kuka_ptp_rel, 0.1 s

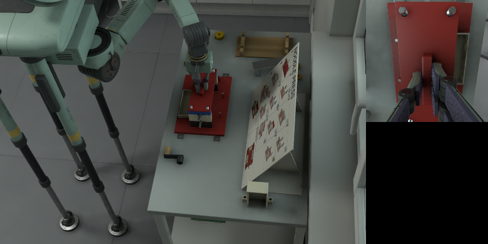R joints -68 101 71 129 69 97 27, 574 10 132, 0 0 -100, -100 1 0, 12. Torso joints 619. Base. Camera 840 -1179 1560, -17 57 -80, 98 15 -11

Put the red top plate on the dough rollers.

PTP_REL {A1 0.02, A2 -0.06, A3 0.13, A4 0.00, A5 0.13, A6 -0.06, A7 0.02}
GRIP(0.3)
